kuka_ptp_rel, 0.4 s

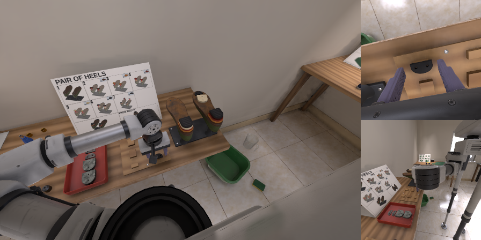R joints -64 96 99 142 93 80 102, 537 -33 44, -1 0 -100, 0 100 0, 58. Torso joints 600. Base. Camera 242 -27 607, 60 -23 -76, -35 -94 0

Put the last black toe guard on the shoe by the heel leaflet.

PTP_REL {A1 0.34, A2 -0.77, A3 2.13, A4 -0.37, A5 2.06, A6 -0.77, A7 -0.12}
GRIP(30.1)
